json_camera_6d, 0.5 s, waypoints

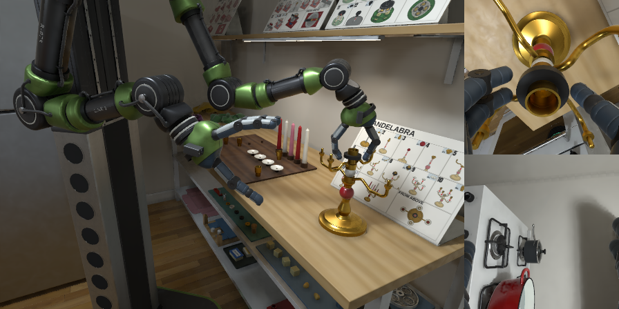R 52 13 508, 90 28 -34, 13 -91 -40, 126, tips 0 -75 146, 12 74 147, -12 74 147. L 348 0 848, 0 94 35, 96 9 -26, 55, tips 0 37 146, 12 -35 146, -12 -35 147. Base. Camera 535, 0 -93 -36
{"right": {"position": [0.052, 0.013, 0.508], "rotation": [0.423, -0.320, 0.848, 0.127, -0.906, -0.405], "gripper": 0.126, "thumb": [0.000, -0.075, 0.146], "index": [0.012, 0.074, 0.147], "middle": [-0.012, 0.074, 0.147]}, "left": {"position": [0.348, 0.000, 0.848], "rotation": [0.279, -0.335, 0.900, 0.960, 0.094, -0.262], "gripper": 0.055, "thumb": [0.000, 0.037, 0.146], "index": [0.012, -0.035, 0.146], "middle": [-0.012, -0.035, 0.147]}, "base": [0.000, 0.000, 0.000]}

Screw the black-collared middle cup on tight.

{"right": {"position": [0.052, 0.013, 0.508], "rotation": [0.423, -0.320, 0.848, 0.126, -0.906, -0.405], "gripper": 0.126, "thumb": [0.000, -0.075, 0.146], "index": [0.012, 0.074, 0.147], "middle": [-0.012, 0.074, 0.147]}, "left": {"position": [0.347, 0.000, 0.849], "rotation": [-0.509, -0.298, 0.808, 0.861, -0.173, 0.479], "gripper": 0.051, "thumb": [0.000, 0.033, 0.146], "index": [0.012, -0.031, 0.147], "middle": [-0.012, -0.031, 0.147]}, "base": [0.000, 0.000, 0.000]}
